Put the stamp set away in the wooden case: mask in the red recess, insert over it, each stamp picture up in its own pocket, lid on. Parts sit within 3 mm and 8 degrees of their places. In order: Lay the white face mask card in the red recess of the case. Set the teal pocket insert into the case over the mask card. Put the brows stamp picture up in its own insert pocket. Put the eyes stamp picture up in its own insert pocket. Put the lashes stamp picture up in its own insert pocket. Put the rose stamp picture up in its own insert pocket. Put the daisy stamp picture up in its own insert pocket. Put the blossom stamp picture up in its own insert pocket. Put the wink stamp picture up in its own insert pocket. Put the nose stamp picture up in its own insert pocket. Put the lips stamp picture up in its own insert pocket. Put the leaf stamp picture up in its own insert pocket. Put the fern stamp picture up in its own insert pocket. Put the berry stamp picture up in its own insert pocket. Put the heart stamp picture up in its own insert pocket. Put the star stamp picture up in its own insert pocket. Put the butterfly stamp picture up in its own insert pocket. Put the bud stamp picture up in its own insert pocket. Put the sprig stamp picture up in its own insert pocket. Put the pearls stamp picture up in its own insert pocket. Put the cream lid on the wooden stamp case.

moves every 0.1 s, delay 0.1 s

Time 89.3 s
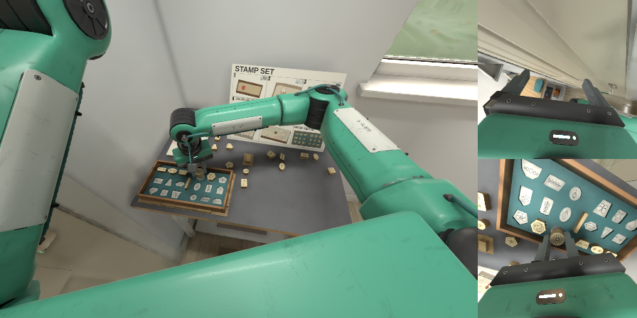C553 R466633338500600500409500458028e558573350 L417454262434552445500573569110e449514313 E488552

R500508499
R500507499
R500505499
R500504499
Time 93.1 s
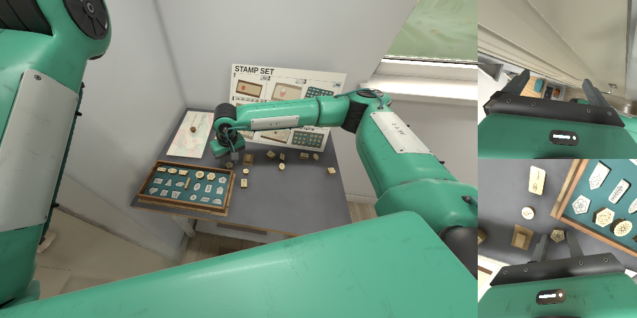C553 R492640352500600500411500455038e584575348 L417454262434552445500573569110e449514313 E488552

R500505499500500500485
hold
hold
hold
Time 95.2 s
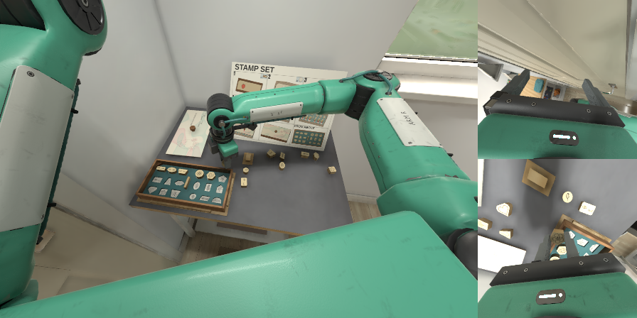C553 R489626343500600500559500420028e582564349 L417452262434552445500573569110e448512313 E488552

R498499491500460500500
R498499492500460501500
R498499492500461501500
R498499492501461500500e496496500
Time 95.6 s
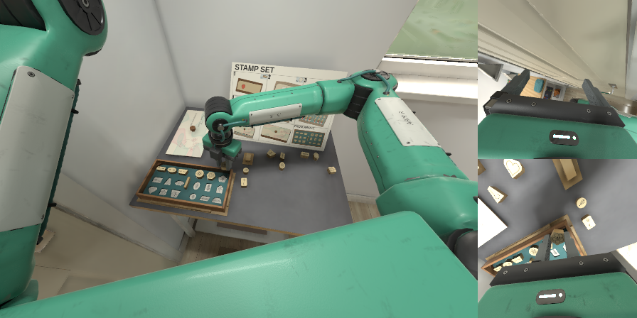C553 R489626340499600500594501466028e581564350 L417452262434552445500573569110e448512313 E488552

R497499492501461500500e495495501
R497500492500461500500e496498501
R498500491500460500500e496499501
R498498492500461500500
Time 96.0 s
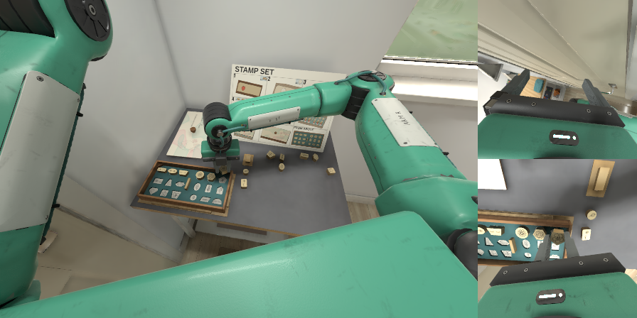C553 R488628337500600499597501524028e579563350 L417454262434552446500573569110e449514313 E488552

R498501492500465500500
R498503494500471500500
R499507496500480500500
R499509497500490500500
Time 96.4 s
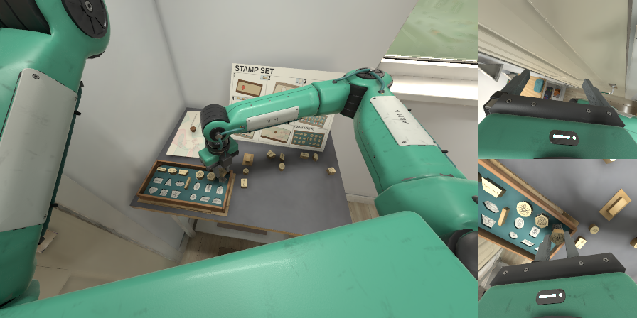C553 R487629334500600499573501568028e578563350 L417453262434552446500572569110e449513313 E488552

R500508498
R500504499
R500501499
R500500499
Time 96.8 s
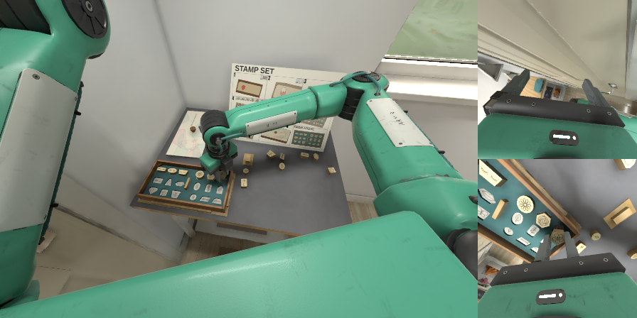C553 R487631334500600499571501570028e577565350 L417453262434552445500573569110e449513313 E488552

R500500499500499500500
hold
hold
hold
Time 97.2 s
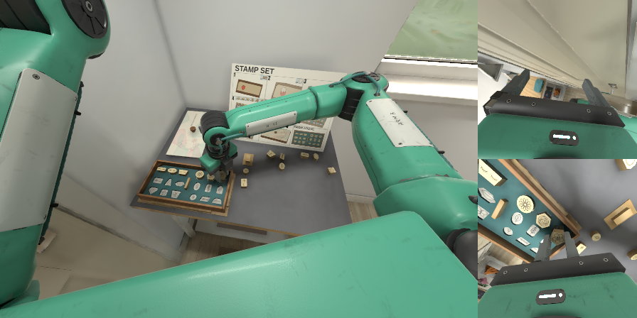C553 R487632334500600499571501571028e577565350 L417453262434552445500573569110e449513313 E488552

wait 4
R500500499501501500500
R500503499502501500500
R500506499
R500508499
R500508499
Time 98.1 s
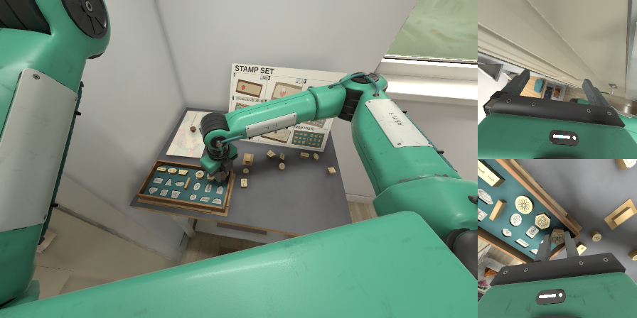C553 R487634334500600501571499570028e577566350 L417453262434552445500573569110e449513313 E488552

R500507499
R500505499
R500504499
hold
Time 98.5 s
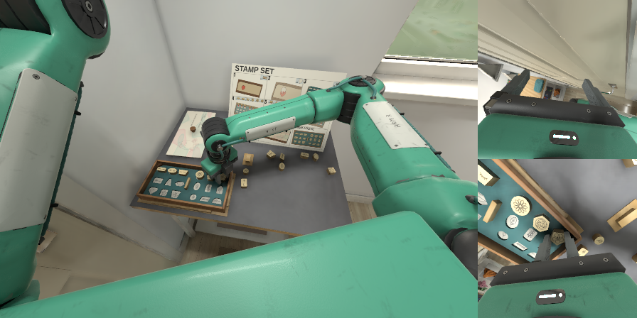C553 R487637334500600501571500570028e577568350 L417453262434552445500573569110e449513313 E488552

hold
hold
R499499499500500500510
R500499499500500500505
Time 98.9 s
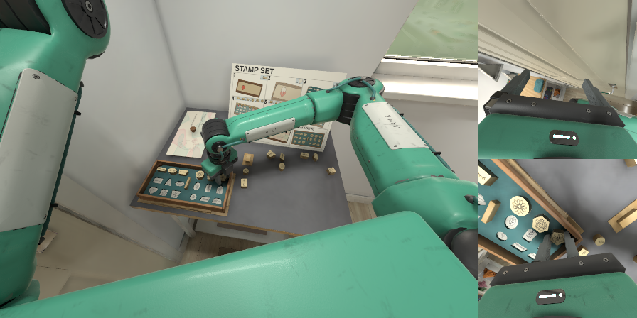C553 R487637334500600501571500570036e577568350 L417453262434552445500573569110e449513313 E488552

hold
hold
R500495499
R499488500
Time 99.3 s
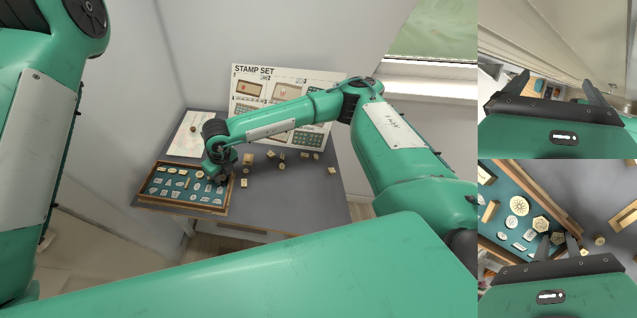C553 R487637334500600501571500570033e577568350 L417453262434552445500573569110e449513313 E488552

R499483500
R500481499
R501485498500501500500
R503492499500504500500
